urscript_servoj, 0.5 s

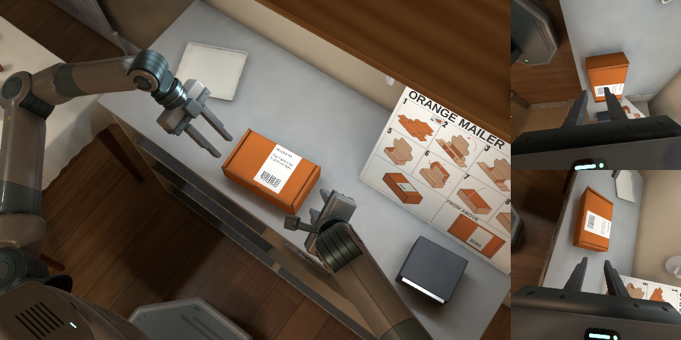R joints 108 56 -94 125 -93 60 -27, 591 -163 170, 43 42 -80, 87 5 50, 40. L joints 88 47 -71 108 108 -75 -24, 582 119 159, 5 -57 -82, 100 7 1, 40. Torso joints 555. Base. Camera 263 -349 1263, 26 30 -92, 60 -80 -9
servoj([1.8833, 0.9706, -1.6377, 2.1758, -1.6159, 1.0435, -0.4628]) # right
rq_move(175) # right
servoj([1.5393, 0.8255, -1.2385, 1.8881, 1.8918, -1.3063, -0.4271]) # left
rq_move(175) # left
set_torso([0.555])
set_base([0.000, 0.000, 0.0000])

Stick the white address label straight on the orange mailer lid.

servoj([1.8825, 0.9708, -1.6384, 2.1753, -1.6164, 1.0435, -0.4635]) # right
servoj([1.5367, 0.9527, -1.2037, 1.8771, 1.9722, -1.3755, -0.5466]) # left
set_base([0.000, 0.000, -0.0001])
